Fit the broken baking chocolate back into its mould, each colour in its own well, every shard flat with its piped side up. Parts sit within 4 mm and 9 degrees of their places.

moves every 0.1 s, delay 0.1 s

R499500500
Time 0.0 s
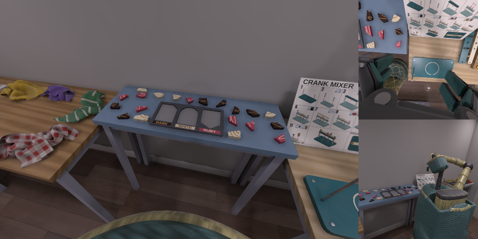C543 R636544335500600500590500456112e653498217 E526542

R499497500
R499490500e500491500
R499482500e500482500
R499476500e500477500
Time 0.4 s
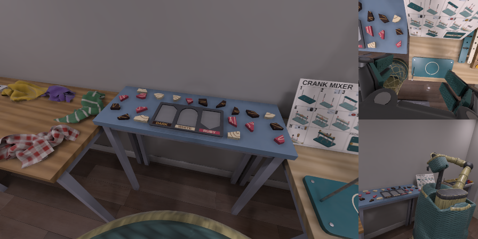C543 R636543335500600500590500456112e653499217 E526542

R499474500e499476500
R500474500e499477500
R500477500e499478500
R499480500e500480500
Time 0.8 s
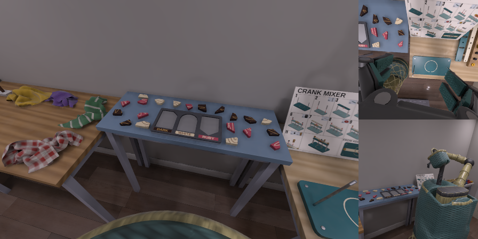C543 R636542335500600500590500456112e653498217 E526542

R499483501e501481500
R500489501e502484500
R500496500e502493500
hold
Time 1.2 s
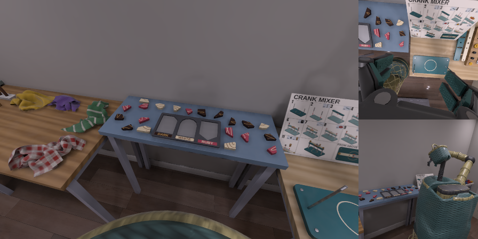C543 R636543335500600500590500456112e653498217 E526542

hold
hold
hold
B500500503
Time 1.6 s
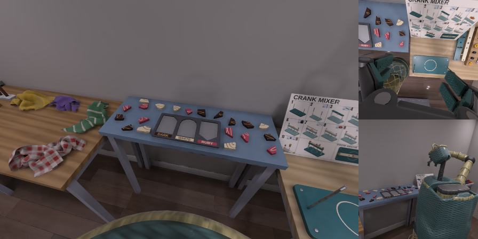C543 R636544335500600500590500456112e653498217 E526542

B500500513
B500500527
R498500502 B500500542
R497500503 B500500554
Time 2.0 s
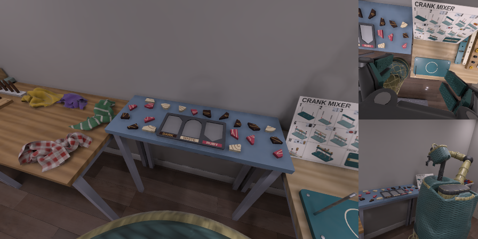C543 R636544335500600500590500456112e653498214 E526542

B500500563
B500500569
B500500573
R498499501 B500500571
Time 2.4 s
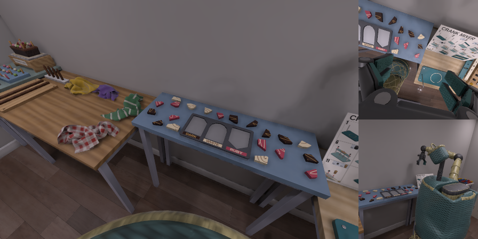C543 R636544335500600500590500456112e653498213 E526542

B500500567
B500500558
B500500547
R501500498 B500500534
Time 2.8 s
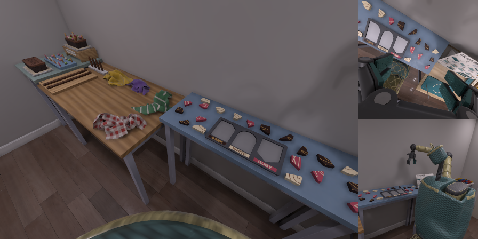C543 R636544336500600499590500456112e653498214 E526542

B500500520
hold
R501499498
hold
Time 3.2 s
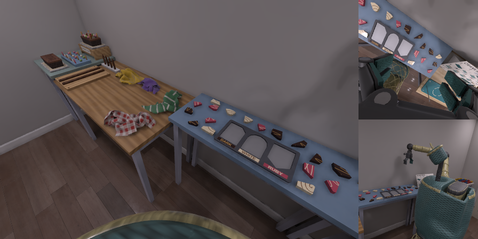C543 R636544335500600500590500456112e653498217 E526542

hold
hold
hold
hold
E493500
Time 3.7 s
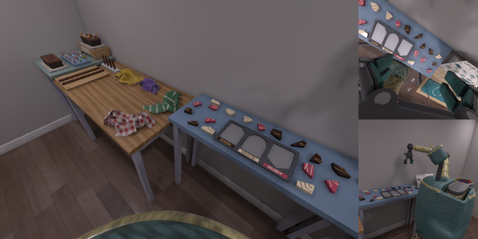C543 R636544335500600500590500456112e653498217 E526542

E472501
E439502
E407503
E386504
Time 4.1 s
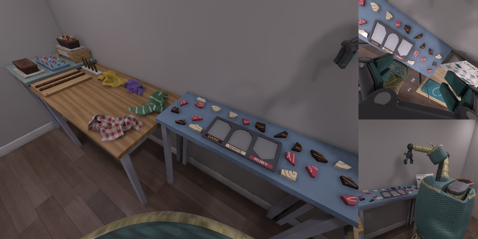C543 R619544354500600500596500470112e654498240 E517543

E381504
E395504
E425502
hold
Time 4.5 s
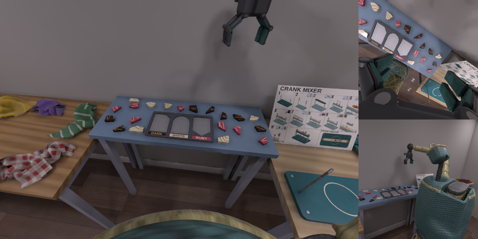C544 R548543396500600500598500518112e631497311 E489544

hold
hold
hold
hold
hold
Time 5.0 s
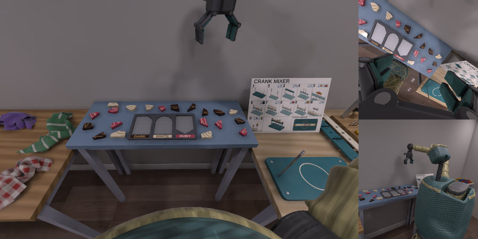C544 R531543400500600500596500528112e623497323 E484544

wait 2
R500502500
R500506500500501500500e503506504
R501511500499502500500e505511507
R502516500499502500500e507515508
R503520500499503500500e509519509
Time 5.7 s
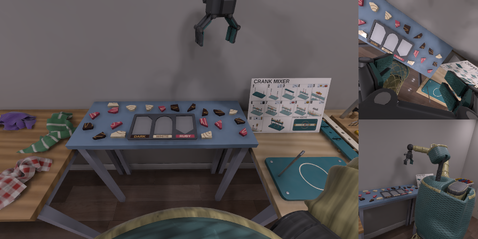C544 R532546401500600499597500526112e624500325 E484544

R504522500499503500500e511523511
R505525499498504500500e513526512
R506527499499505500500e514529511
R508529498499506500500e516532510
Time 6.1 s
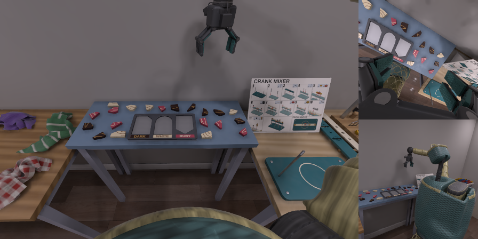C544 R534556400500600497598500521112e629509329 E484544

R510531497499507500500e517534508
R511530497499507500500e517535507
R512531497500508500500e518537505
R513529496500508501500e519537502
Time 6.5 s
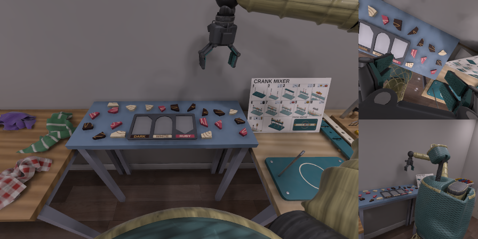C544 R538569399500600496599500512112e636524333 E484544

R514528495500508501500e518534499
R515526495501509500500e517532497
R516525495501509499500e516531496
R516523494501509499500e516529494
